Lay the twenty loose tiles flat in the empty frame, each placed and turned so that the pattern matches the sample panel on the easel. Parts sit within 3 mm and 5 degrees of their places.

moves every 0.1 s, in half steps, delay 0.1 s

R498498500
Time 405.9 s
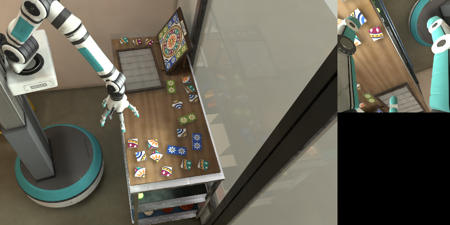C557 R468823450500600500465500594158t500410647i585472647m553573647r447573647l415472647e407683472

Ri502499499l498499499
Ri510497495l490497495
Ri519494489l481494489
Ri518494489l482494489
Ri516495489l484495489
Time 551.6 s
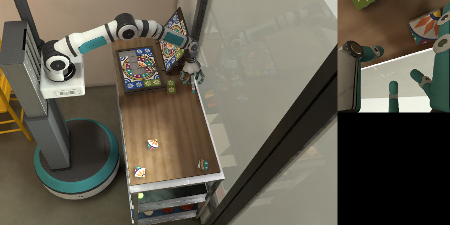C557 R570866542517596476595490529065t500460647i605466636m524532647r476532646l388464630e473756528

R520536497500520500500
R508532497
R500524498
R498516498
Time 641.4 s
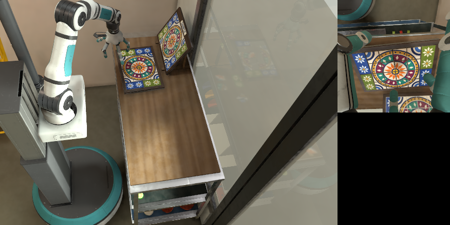C557 R453837568500600500572500569120t500432646i612463630m540555647r460555647l389464631e424713491

done
